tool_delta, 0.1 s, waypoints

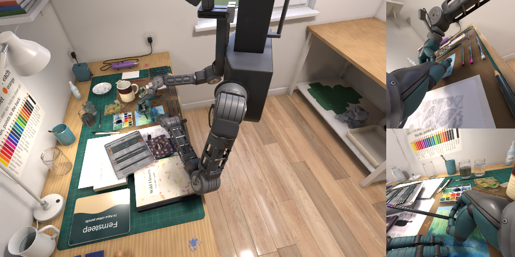R -339 909 930, 10 70 -70, -99 1 -12, 0, tips 16 36 106, 20 52 108, 6 45 63, -10 43 56. L -217 952 874, -14 97 21, 55 26 -80, 21, tips 55 -104 75, 24 -133 108, 5 -146 109, -16 -135 107. Base. Camera 1678, -3 75 67, 100 5 0

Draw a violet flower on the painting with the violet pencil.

R521502527500500500500t504518489i503484488m500499500r500499500 L500507509494500500485t500500500i500509507m500502501r500503503 B501500500
